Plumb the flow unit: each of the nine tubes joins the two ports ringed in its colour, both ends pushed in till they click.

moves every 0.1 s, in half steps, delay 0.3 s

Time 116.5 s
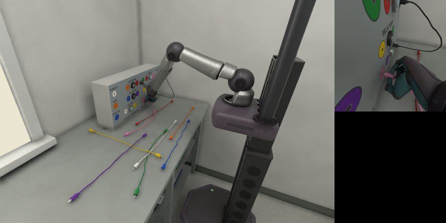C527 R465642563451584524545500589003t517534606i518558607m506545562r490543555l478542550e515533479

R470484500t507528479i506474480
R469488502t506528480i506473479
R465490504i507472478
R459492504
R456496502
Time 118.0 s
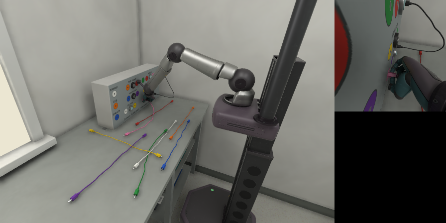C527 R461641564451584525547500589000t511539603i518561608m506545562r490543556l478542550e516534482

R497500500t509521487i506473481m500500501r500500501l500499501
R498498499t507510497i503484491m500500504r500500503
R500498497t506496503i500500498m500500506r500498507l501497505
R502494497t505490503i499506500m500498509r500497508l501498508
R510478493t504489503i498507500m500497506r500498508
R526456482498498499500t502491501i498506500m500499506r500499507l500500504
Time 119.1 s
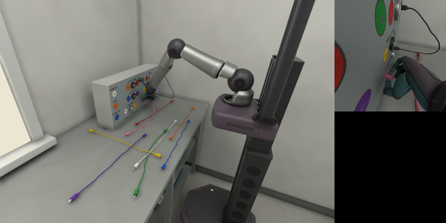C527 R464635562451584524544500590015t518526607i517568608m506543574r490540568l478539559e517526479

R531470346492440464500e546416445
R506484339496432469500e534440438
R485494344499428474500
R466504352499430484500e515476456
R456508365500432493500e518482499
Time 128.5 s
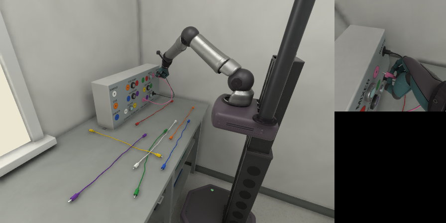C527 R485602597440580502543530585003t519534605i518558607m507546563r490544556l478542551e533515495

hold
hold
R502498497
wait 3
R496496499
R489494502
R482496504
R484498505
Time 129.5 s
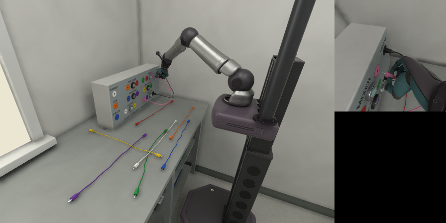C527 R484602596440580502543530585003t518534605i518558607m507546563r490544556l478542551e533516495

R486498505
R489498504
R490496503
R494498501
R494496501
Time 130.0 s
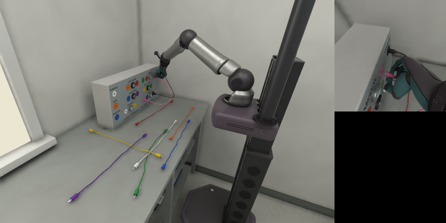C527 R481602597440580502543530585003t518534605i518558607m507546563r490544556l478542551e532518495

R494494501t502515491i503486492
R492490501t503518489i504483490
R490486503t503520487i504481487
R488482503502500501500t504523485i505478485
R483482502t504525483i505476483
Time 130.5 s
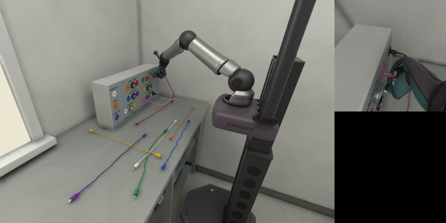C527 R480602598440580502543530585003t518535605i518558607m507546563r490544556l478542551e531520495

R478480503t505526482i506475482
R472482501i506475481
R469486502t505527480i506472479
R464488501
R457492500
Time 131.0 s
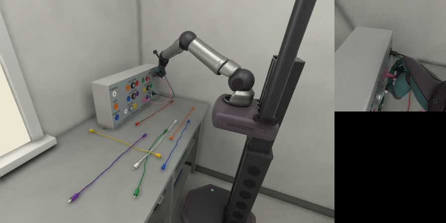C527 R479600599441580502544530585002t516535605i518559607m507546563r490544556l478542551e531520496

R452494497
R453494492
R463492490t509524484i507470478
R464488488
R466488489
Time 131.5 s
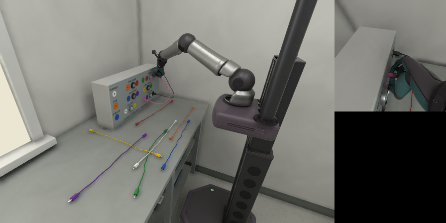C527 R476601600441581503544530584000t512538603i518561608m507546562r490544556l478542551e530523496

R480494497
R492498504
R495500506
hold
hold
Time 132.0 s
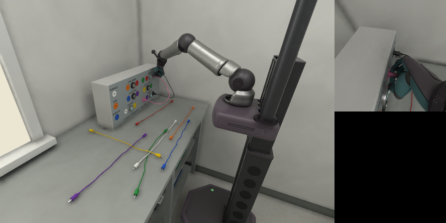C527 R476600600441580503544530584000t512539603i518562608m507546563r490544556l478542551e529523496

hold
hold
hold
R494498498t508521486i506472480m500499501r500499500
R498498496t506509497i503484491m500501503r500498503l501498502
R501496496t505495503i500499498m500497507r500497507l500499505
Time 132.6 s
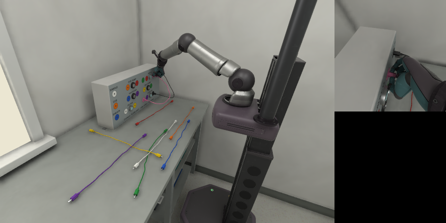C527 R476601600440580503544530585000t513539603i518561608m507546562r490544556l478542551e530523497

R501492496t504490503i499506500m500498510r500498508l501498505
R514474495t503489502i497507499m500499509r500499507l500499504
R528454489t503489502i498506499m499500507r500500506l500500502
R548428463503496502500t503492501i499502500r500500505l500500502
R554414431505490504500t501499500m500500501r500500501
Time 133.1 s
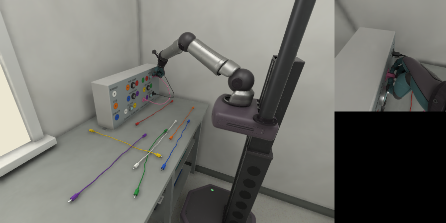C527 R477600600440580503543530585006t516533606i518564608m507543570r490540563l478540556e530522496

R538426386507482508500t499503499i500499500m500500499l501500502
R513452352510476510500i500499500
R493478332510474510500t499502500r500500499
R485488326510472510500
R484490328508472509500
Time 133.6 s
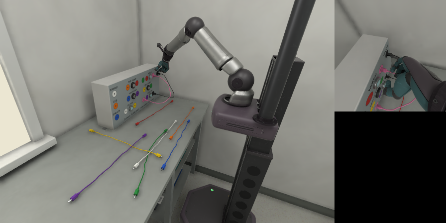C527 R485586587437578501537528589015t518526606i517567608m506543575r490540567l479539559e537504488

R484490328507470510500l500499500
R483492330507470510500
R480496330506470509500
R473504332507470508500
R466512332506468505500
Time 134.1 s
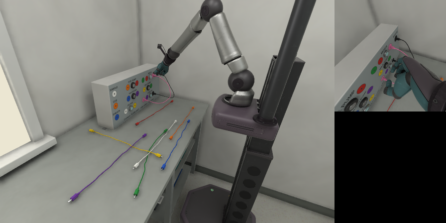C527 R481583551432573493516523596013t517527607i517567608m506543574r490540566l479539559e552485473

R459520334506468505500
R455528336505468504500
R453534340505468504500
R450540340505468504500
R449542342506466502500
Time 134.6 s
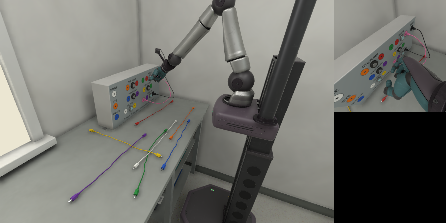C527 R474585516432571482493519598013t517527607i517567608m506543574r490540566l479539559e563479469

R448542343506466502500
R448542343506466499500
R448542343506468499500
R448542343507468498500
R448542343508468499500e429536462
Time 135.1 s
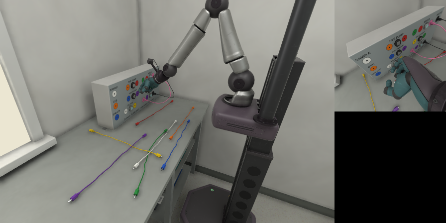C527 R463594482437571469470514594013t517527607i517567608m506543574r490540566l479539559e556481467

R446542345510466497500
R448542346510466497500
R448542346511466496500
R449542344512468494500
R448542343512468494500
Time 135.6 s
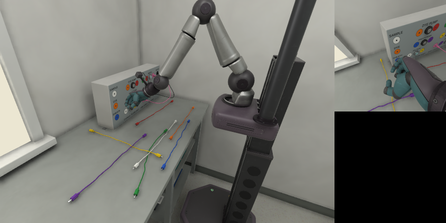C527 R452603448447574459449510585013t517527607i517567608m506543574r490540566l479539559e541488459

R448540343513468492500
R448540343515468494500
R448540343516468495500
R449544344518468493500
R447548348519468494500
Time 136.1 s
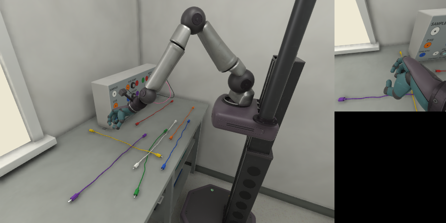C527 R440613415461580455430506571013t517527607i517567608m506543574r490540566l479539559e529498442

R448560353518470496500
R449576362515476496500
R454596381512482497500
R460608400510488497500
R470602430
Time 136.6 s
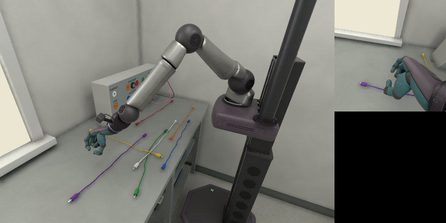C527 R429624383475587459416501554013t517527607i517567608m506543574r490540566l479539559e523513417

R479582454
R488548479
hold
R500504500
hold
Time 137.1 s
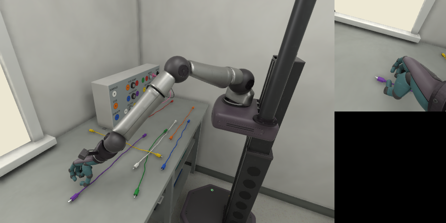C527 R422644364479590462412500547013t517527607i517567608m506543574r490540566l479539559e515539411

hold
R503498502
R503506500
R500522493500498500500
R497540488498496499500
R495550484
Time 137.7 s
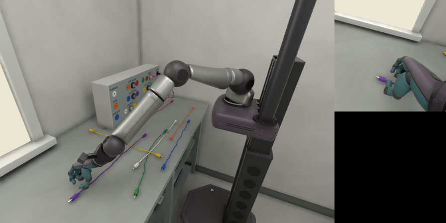C527 R421646364479590462412500548013t517527607i517567608m506543574r490540566l479539559e514543410

R493550482
R495544484
R496532485
hold
hold
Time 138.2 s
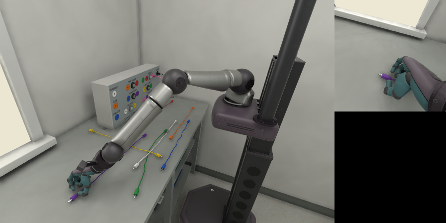C527 R420654361480590461411501546013t517527607i517567608m506543574r490540566l479539559e513552410

hold
hold
Rt500504500i500495500
hold
hold
Rt500503501i501496501
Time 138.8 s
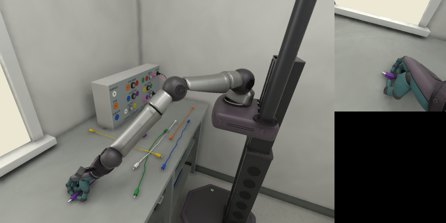C527 R419657360480590461411500546013t517527606i517567607m506543574r490540566l479539559e513558409

Ri501496501
Rt499498501i500496501
Rt500503498i501495497r500500499
Rt501515492i503486491m500500498r500500497l500501498
Rt503526484i505478483m500500497l501500497
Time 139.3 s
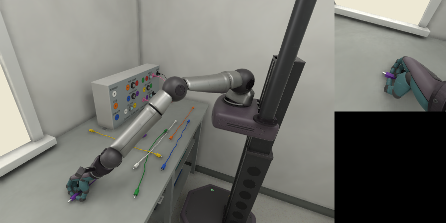C527 R419657359480590461411500546006t518532606i518561608m506543574r490540566l479539559e513558409

Rt503527483i502477483m500500497r500500497l501501497
Rt504527483i499477485m500500497r500500497l501501498
Rt505527484i503476484m500500497r500500497l501501498
Rt505526484i505476483m500500497r500500497l500500498
Ri505475481m500500497r500500497l500500498
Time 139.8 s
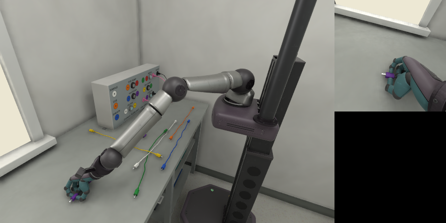C527 R419658359480590461411500546002t517534604i521558606m506543571r490540563l479539557e513558409

hold
Rt506525482m500500497r500501497l500501498
R503498502
R503478502495500504500
R505446504488500506500m500501498r500501499l500501499e508440489
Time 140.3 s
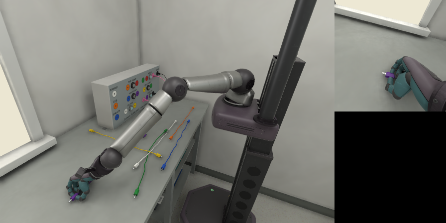C527 R419658359480590461411500546000t517535605i519558607m506543566r490540559l479540553e513558409

R505400506479502512500t503524484i505476483l500501499e518396483
R509364512475506514500t502520487i504479486m500501498r500501498l500501498e531370476
R513342520476514515500t502516490i503483489m500501498e542358481
R517334528479522512500t502512493i502486492l500501498e549360492
R521332536483528510500i502486492r499501499l500500499e551364506
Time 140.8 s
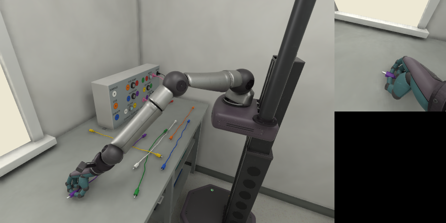C527 R419651359477587456411500546001t519535605i519558607m506544563r490541557l478542551e514550408

R524332541486532509500t503516491i502483490r499502500l500500501
R525332544488536509500t504519488i501481487m500500501
R526332542488536509500t504522485i503479485
R526332542491536508500t504525483i505477484
R526332542491536508500t504527481i506476481
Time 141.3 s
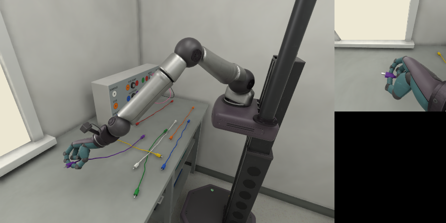C527 R421617364462577448419500559002t518535606i520558607m506545561r490543555l478542550e524520406

R526332542491536508500e562420534
R526332542492536511500
R524334541492536511500
R524332541494536511500
R525334544494536511500
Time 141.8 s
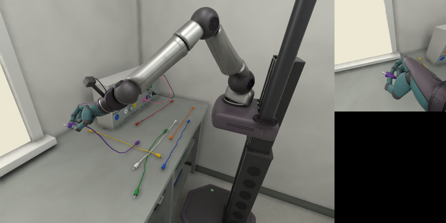C527 R425581373445570455437500578002t519535605i518558607m506545562r490544555l478542551e536498414

R527340550494538511500
R536366575496542509500
R543402600496546505500e544470518
R546472622500544500500
R543538630501540496500
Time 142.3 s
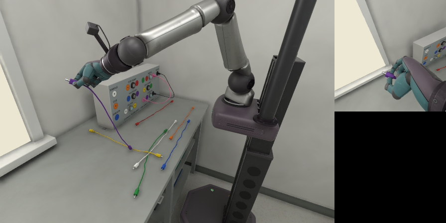C527 R429546383429563468459500591002t519535605i518558607m506545562r490544555l478542551e549487421

R540590627502532491500
R538612623501528488500t503523485i505478484
R538616623501524488500t502519488i504481488m500501499r500500499l500500499
R539614624501522488500t502518489
R540604630501520488500t502515491i503485491
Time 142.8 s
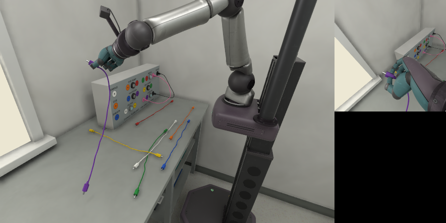C527 R437542407422562490488500599002t519535605i518558607m506545562r490544555l478542551e555482425

R542596637500520487500t501511494i502488494l501500500e485504514
R545584644498518489500m500499501
R547576648499516492500t502514492i503487492r500500501l501499501
R546568652499514492500
R548566653500514493500t502514492
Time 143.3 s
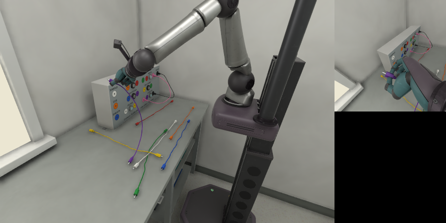C527 R445565434427569503504500600003t519534606i518558607m506546561r490543555l477543550e552482428

R546564655499514492500t501512493i502488494
R548564653499514492500e469514524
R548564653499514492500
R548564653499514492500
R548564653499514494500
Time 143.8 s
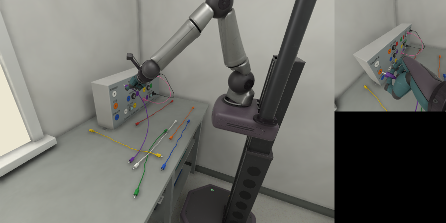C527 R454581466432573510514500599003t519534606i518558607m506545562r490543556l478542551e549483434

R546564655498514493500t502516491i503486491
R546564655498514493500t502518489i504483489
R546562655498514493500t502521487i504481487
R548562653498514493500t503524484i505479485e440552553
R548562653498514493500t504526482i506477483e443558560
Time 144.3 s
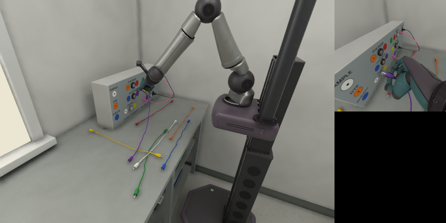C527 R463595498438577515524500597003t519534606i518558607m506545562r490543556l478542551e540488441

R546564652499514494500t504527481i506476481
R548564653499514494500
R548564653498514493500
R545564654498514493500
R535572646498512493500
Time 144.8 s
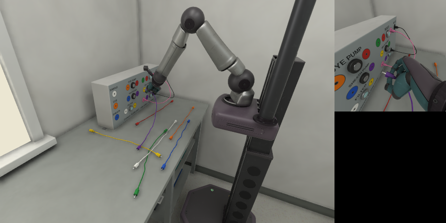C527 R473609531443580520534500594002t519535605i518558607m506545562r490543556l478542551e528498453

R522582634499510494500
R498594609498508496500
R476600582
R466590552
R464574531
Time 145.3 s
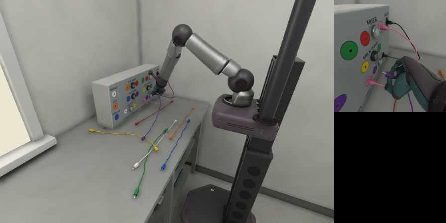C527 R481624562450583524542500591002t519535605i518558607m506545562r490543556l478542551e521515472

R476544515
Rt503524483i506476482
R497504500t502521487i505479486m500501499r500501499l500501499
Rt502517490i504483489m500501498r500501498
Rt501513493i503487492
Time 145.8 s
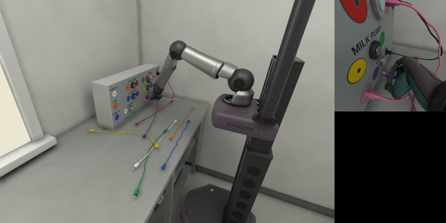C527 R475642574451584524544501590002t519535605i518558607m506545562r490543556l478542551e519532487

Rt501511494i503488494m501500500
Rr500500501
hold
Rt502512493i496488493m500499501l501499501
hold
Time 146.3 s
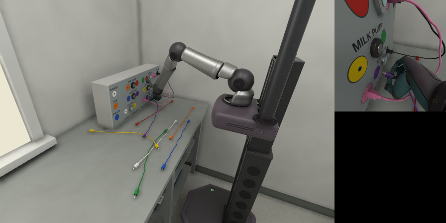C527 R474643575451584524544500590003t519534606i520558607m506546561r490544554l478543549e519533487

hold
hold
Rt505513493i495488492r500499500
hold
R502498501
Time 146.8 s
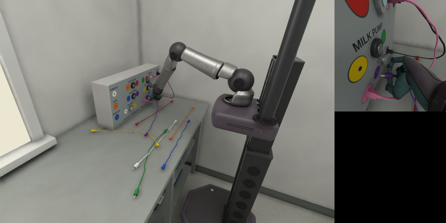C527 R474643575451584524544500590001t517535606i527556607m507545562r490544556l478542550e519533487

R498498506500500497500i502489494m500500501
R496500512
R494500515498500496500
R498500513
hold
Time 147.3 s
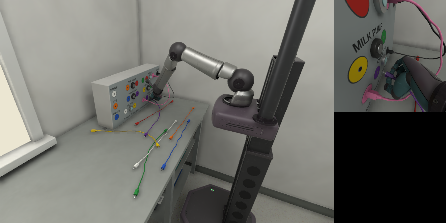C527 R474643575451584524544500590003t520534606i518558607m507545562r490543556l478542550e519533488

hold
hold
R498496493
R495496486
R492494481
R492494481
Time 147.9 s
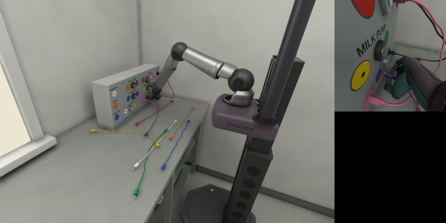C527 R473643577453585523544500590003t520534606i518558607m507545563r490543556l478542550e522534492

R492496487
R495498494
R494498501
R495498504t500513493
R495498504
